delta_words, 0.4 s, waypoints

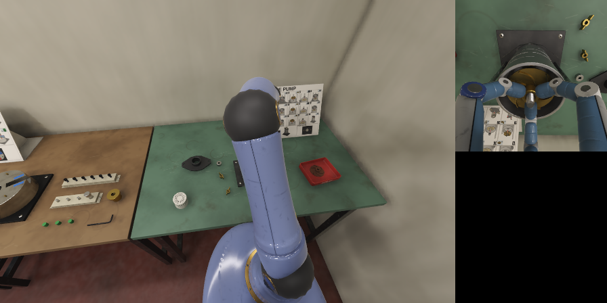R 138 565 521, 0 100 1, -93 0 37, 17, tips 0 -17 131, 14 7 131, -14 8 131. Base. Head -9 49. Camera 1616, 0 75 66, 100 0 0

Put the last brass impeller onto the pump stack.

R down 2 cw 1 open 4t500497500i502501500m499501500 B500500500
